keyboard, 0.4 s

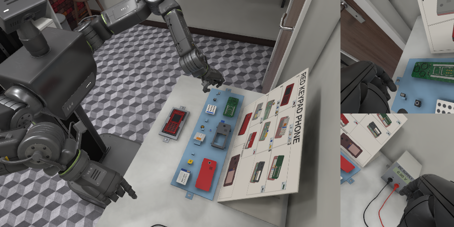R -170 521 188, 0 100 0, 93 0 -37, 61, tips 13 -11 103, 13 89 104, 5 37 63, -9 34 56, -18 33 50. L 127 675 646, -1 100 -1, -88 -1 -47, 19, tips 13 -17 91, 14 -60 92, 5 -37 62, -9 -34 56, -18 -33 50. Camera 760, -6 78 62, 100 7 0

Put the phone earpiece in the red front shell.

L> d24 f36 w33 q30 x6 thumb 1 -4 0 index 0 2 0
